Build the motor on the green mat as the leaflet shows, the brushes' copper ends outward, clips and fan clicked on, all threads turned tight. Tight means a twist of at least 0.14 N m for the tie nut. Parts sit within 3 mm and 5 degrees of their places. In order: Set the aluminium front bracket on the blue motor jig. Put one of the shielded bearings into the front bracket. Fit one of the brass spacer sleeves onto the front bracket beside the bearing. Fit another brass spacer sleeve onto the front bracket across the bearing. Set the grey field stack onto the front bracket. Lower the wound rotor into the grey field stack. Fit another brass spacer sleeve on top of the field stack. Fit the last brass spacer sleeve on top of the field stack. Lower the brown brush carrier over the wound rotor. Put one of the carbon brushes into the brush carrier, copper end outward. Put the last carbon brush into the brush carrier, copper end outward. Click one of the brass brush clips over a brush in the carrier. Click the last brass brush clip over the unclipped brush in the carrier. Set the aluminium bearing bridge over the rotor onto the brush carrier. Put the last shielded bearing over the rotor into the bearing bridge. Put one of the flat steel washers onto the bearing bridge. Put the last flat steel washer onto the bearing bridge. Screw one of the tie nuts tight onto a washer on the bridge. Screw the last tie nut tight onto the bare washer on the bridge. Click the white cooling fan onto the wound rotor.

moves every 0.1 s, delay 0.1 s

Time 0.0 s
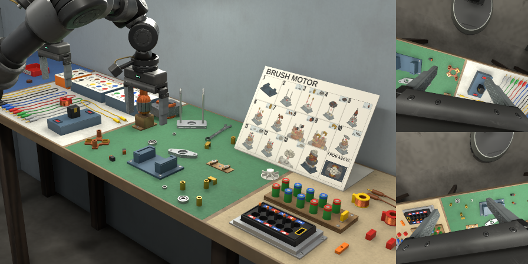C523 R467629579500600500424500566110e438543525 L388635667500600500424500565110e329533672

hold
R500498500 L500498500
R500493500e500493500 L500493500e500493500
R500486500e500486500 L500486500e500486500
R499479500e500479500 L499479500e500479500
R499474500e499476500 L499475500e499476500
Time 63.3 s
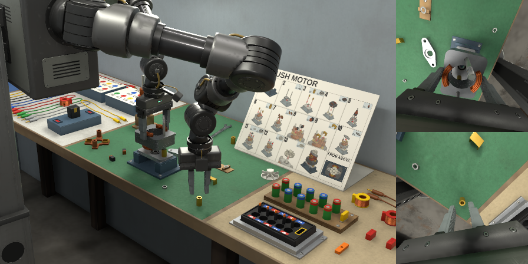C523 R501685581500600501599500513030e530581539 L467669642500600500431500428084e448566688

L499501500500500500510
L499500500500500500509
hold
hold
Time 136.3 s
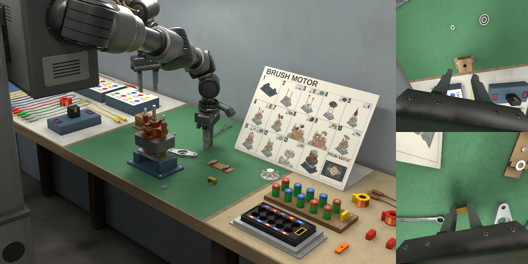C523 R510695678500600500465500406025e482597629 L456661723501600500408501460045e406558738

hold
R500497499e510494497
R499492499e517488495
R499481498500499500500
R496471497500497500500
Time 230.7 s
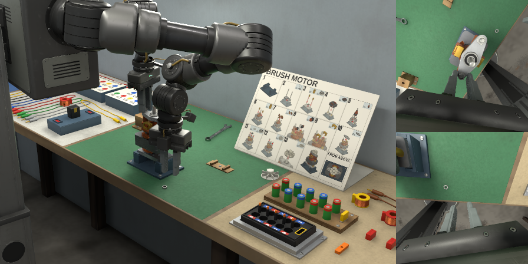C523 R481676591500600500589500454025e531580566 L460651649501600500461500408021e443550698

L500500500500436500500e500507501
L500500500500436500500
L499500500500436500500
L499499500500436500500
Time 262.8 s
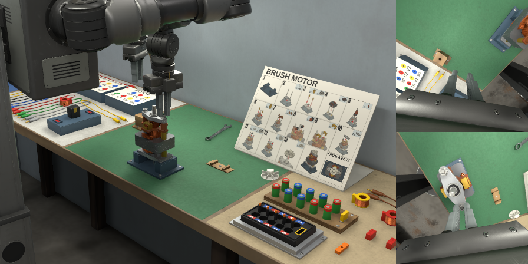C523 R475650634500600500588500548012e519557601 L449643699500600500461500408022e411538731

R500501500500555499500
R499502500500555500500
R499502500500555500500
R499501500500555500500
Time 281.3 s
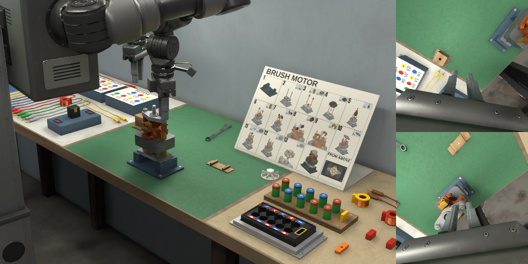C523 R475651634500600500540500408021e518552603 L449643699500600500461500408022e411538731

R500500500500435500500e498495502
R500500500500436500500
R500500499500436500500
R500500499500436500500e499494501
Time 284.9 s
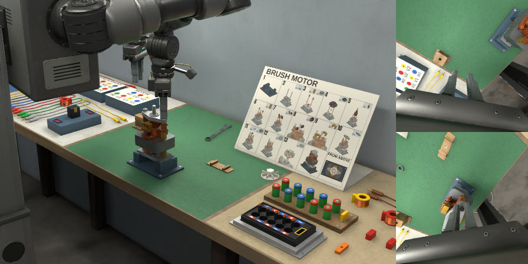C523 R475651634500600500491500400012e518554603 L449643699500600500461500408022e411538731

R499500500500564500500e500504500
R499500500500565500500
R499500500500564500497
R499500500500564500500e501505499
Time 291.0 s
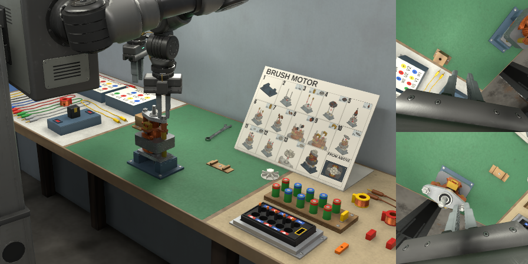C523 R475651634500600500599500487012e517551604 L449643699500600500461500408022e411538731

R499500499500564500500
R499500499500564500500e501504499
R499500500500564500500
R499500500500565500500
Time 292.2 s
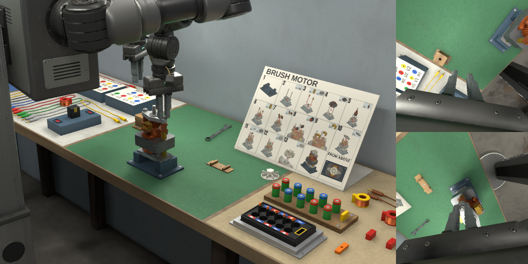C523 R475651634500600500408500462012e519556602 L449643699500600500461500408022e411538731

R499500501500556500500
R499500500500534500500
R500500500500500500500
hold
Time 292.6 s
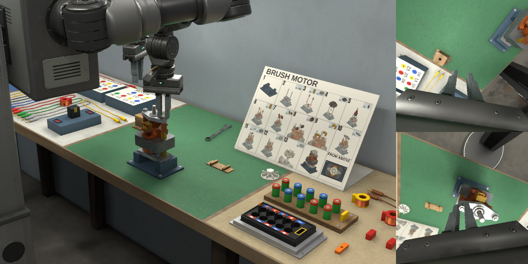C523 R475651634500600500402500520012e519557602 L449643699500600500461500408022e411538731

hold
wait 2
R499500500500501500500
R499500500500508500500
R499500500500515500500
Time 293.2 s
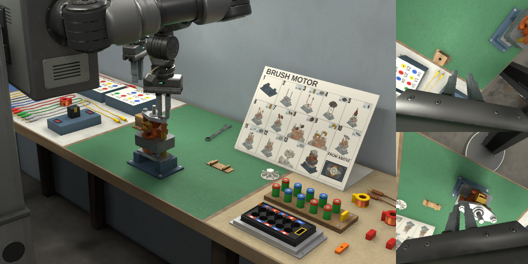C523 R475651634500600500401500512012e519557602 L449643699500600500461500408022e411538731

R499500500500514500500
hold
hold
hold
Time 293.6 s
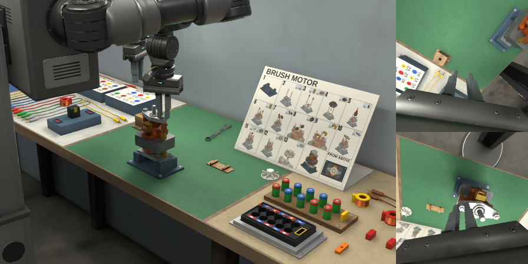C523 R475651634500600500403500526012e519558602 L449643699500600500461500408022e411538731

R499500500500502500510
hold
hold
R500499500
R501499500500500500500
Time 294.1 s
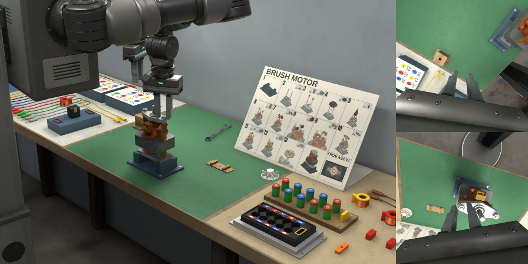C523 R474651634500600500404500527022e519558602 L449643699500600500461500408022e411538731

hold
R500500499
hold
hold
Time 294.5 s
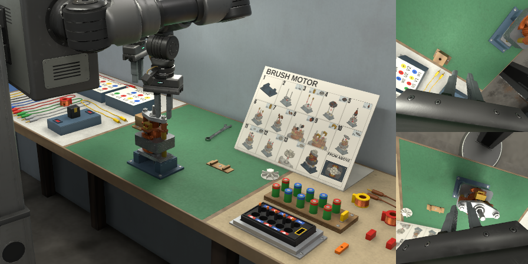C523 R475651634500600500404500527022e519558602 L449643699500600500461500408022e411538731

R500496500e500491500
R500490500e499482500
R502482500500497500500e496472500
R505477500500493500513e498470495
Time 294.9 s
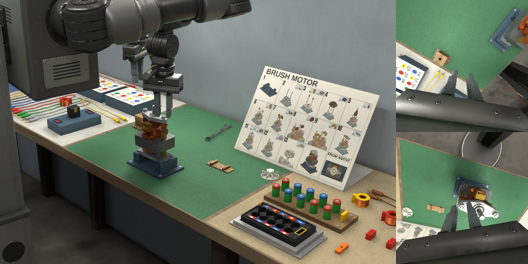C523 R475649634500600500404500527022e519555602 L449643699500600500461500408022e411538731

R511479499500486500500
R516486498500480500500
R523498497500472500500
R528507497500467500500
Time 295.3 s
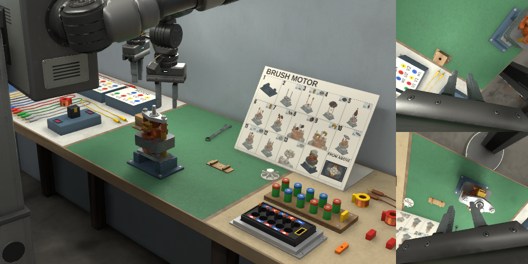C523 R478642634500600500401500511035e520546598 L449643699500600500461500408022e411538731

R530514496500463500500
R531516497500462500500
R531516497500461500500e508506485
R531516497500460500500
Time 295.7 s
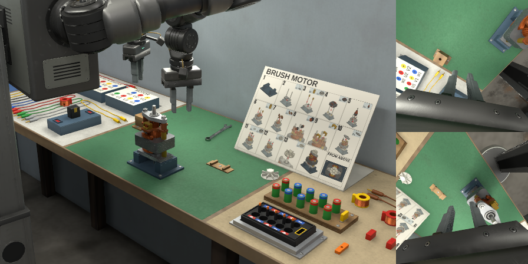C523 R488645633500600500405500470035e524549591 L449643699500600500461500408022e411538731

R530515496500460499500
R531516496500461500500
R531515497501461500500
R531515497501461500500e504504490
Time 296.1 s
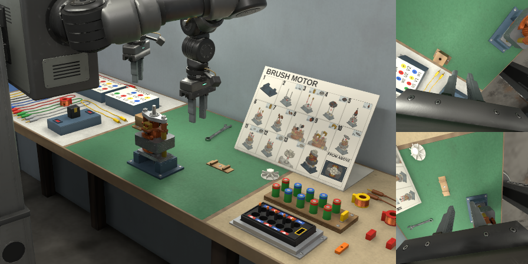C523 R502652631500600500439500421035e527551586 L449643699500600500461500408022e411538731

R531515497501460499500e502502494
R531515497500460499500
R531515497500461499500e503510494
R531515497500461500500e504513492
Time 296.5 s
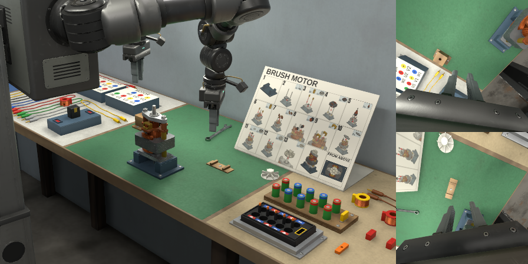C523 R514659630500600500487500401035e528553583 L449643699500600500461500408022e411538731

R531516496500461500500e504518491
R531516496500460500500e504516492
R530516496500460500500e503517494
R531515497501461500500e502514496
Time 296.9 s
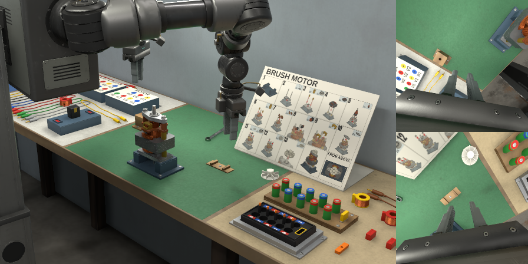C523 R526665629499600500540500408035e529559580 L449643699500600500461500408022e411538731

R530516497501460500500e501516497
R531514498501460499500e501513501
R531516497500460499500e499517503
R531516497500461499500e498517504
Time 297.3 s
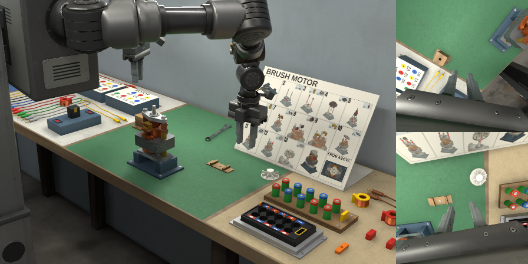C523 R539671628499600500581501442035e530565579 L449643699500600500461500408022e411538731

R529519496500463500500e497520506
R528521497500464500500e495522508
R524521498500469500500e494524509
R519522498500475499500e494526509
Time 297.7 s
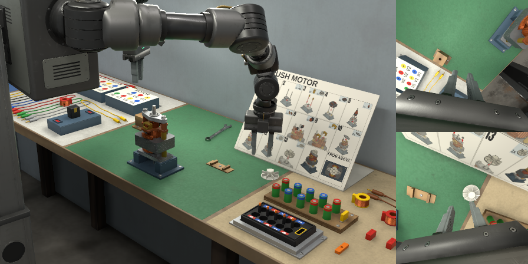C523 R551678626499600500599501488035e528572581 L449643699500600500461500408022e411538731

R513517498500483499500e495520507
R507511499501490499500
R503504500501495500500
hold
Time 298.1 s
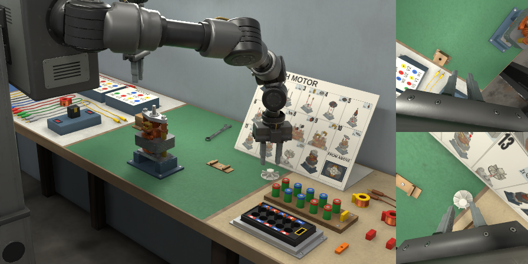C523 R556685626500600500599500515035e526580584 L449643699500600500461500408022e411538731

hold
hold
hold
R500507501
R501514501
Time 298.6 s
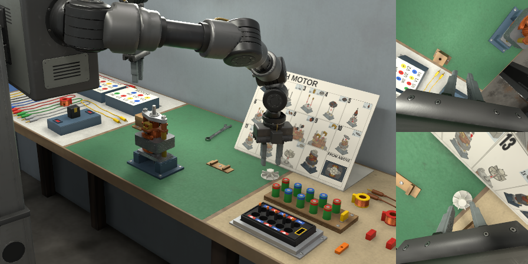C523 R557685626500600500599500516035e526580584 L449643699500600500461500408022e411538731

R500518501
R500516500
R500510501
hold
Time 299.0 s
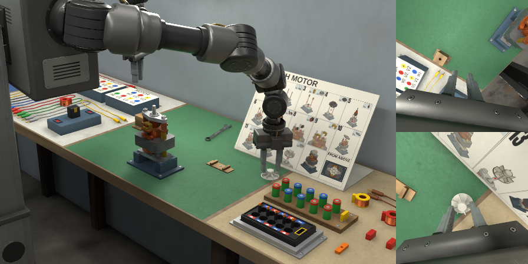C523 R557691626499600500599500516035e524585587 L449643699500600500461500408022e411538731

hold
R500499499500500500478
R500500499
hold
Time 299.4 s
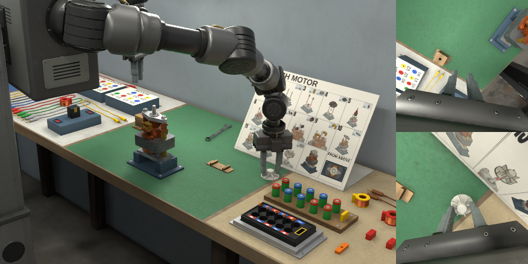C523 R557692626500600500599500516035e524586587 L449643699500600500461500408022e411538731

hold
hold
hold
hold
R500500500500500500490
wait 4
R499497500
R497492501
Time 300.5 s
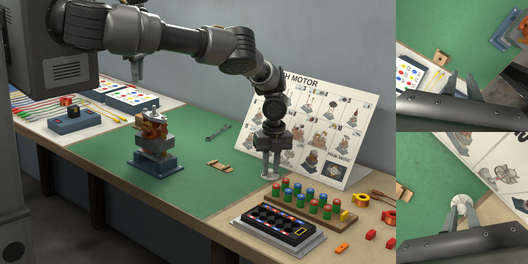C523 R557693626499600500599501516020e524586587 L449643699500600500461500408022e411538731

R492485501
R485479501
R475473502
R466469503
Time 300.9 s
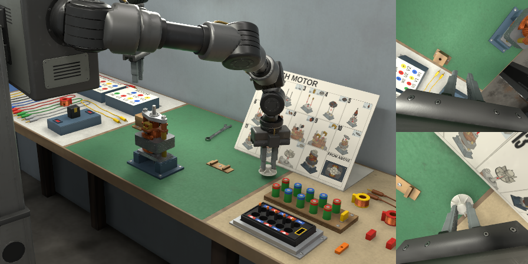C523 R554688626500600500599500516020e526581584 L449643699500600500461500408022e411538731

R457467505
R452467505
R450467505
R450467505
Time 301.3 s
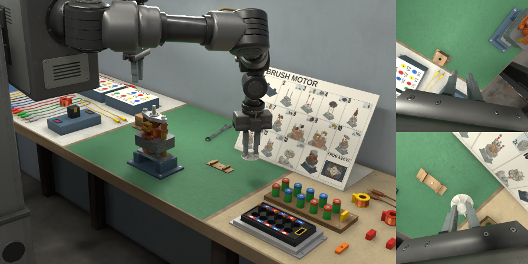C523 R541677628500600501599500516020e530571577 L449643699500600500461500408022e411538731

R449466505
R449467505
R448467506e496478514 Le500500500
R448467506
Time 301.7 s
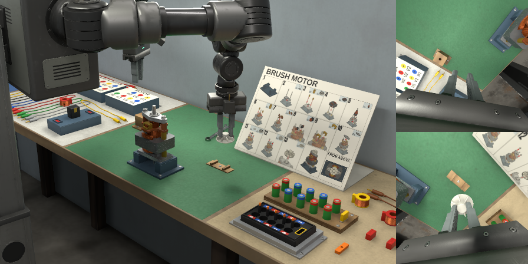C523 R519662630500600501599500516020e530564577 L449643699500600500461500408022e411538731

R449467506
R449467505
R449467505e484466530
R449467505e481461531
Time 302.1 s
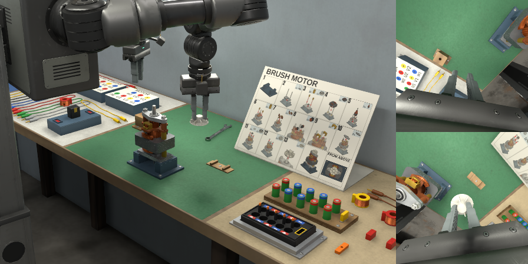C523 R502650632500600501599500516020e528555584 L449643699500600500461500408022e411538731

R450471505
R451477505
R457488505
R465498504
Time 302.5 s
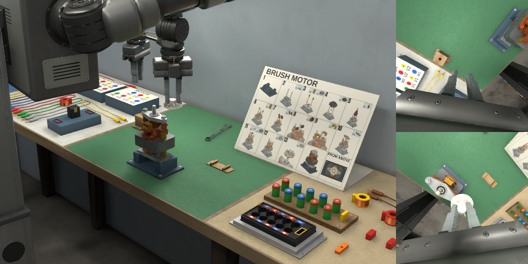C523 R482638634500600501599500516020e520543596 L449643699500600500461500408022e411538731

R476504502
R486506501
R493504500
R497502500
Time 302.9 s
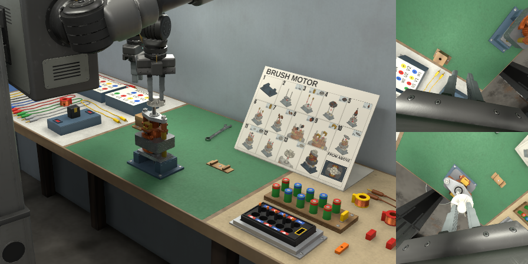C523 R469637635500600500599500516020e515543604 L449643699500600500461500408022e411538731

hold
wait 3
R500500501
R500501503
R499501505
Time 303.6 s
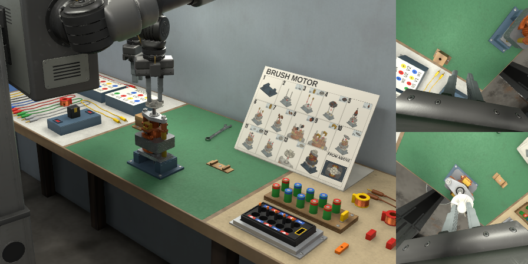C523 R468638635499600500599501516020e515544605 L449643699500600500461500408022e411538731

R499501506
R499501506
R499501505
R499501505
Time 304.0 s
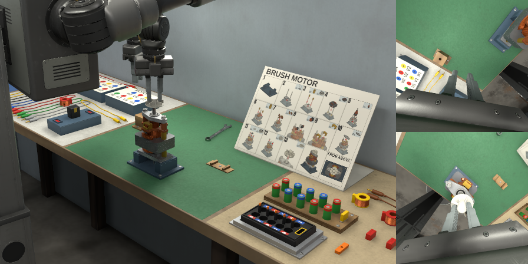C523 R468638638499600500599501516020e514544607 L449643699500600500461500408022e411538731

R499500505
R499501505
R498501505
R498501506
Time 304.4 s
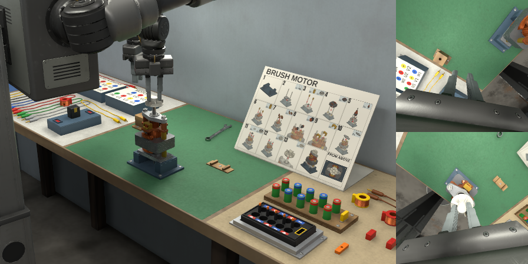C523 R467639640499600500599501516020e513545608 L449643699500600500461500408022e411538731

R499502505
R500503503
R500505500
R500505500
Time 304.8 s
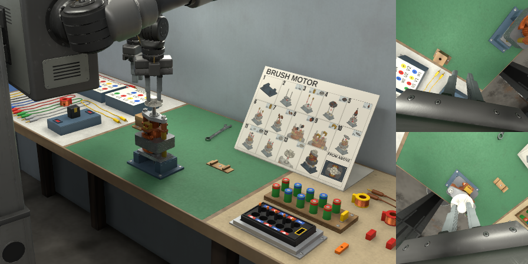C523 R467639641499600500599501516020e512545609 L449643699500600500461500408022e411538731

R500505500
R500503500
R500502500
hold
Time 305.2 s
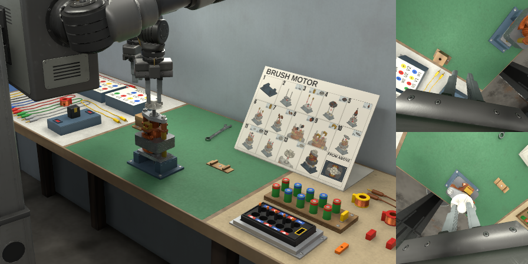C523 R467641641499600500599501516020e512547610 L449643699500600500461500408022e411538731

hold
hold
R500501500
R499502500
R499503500
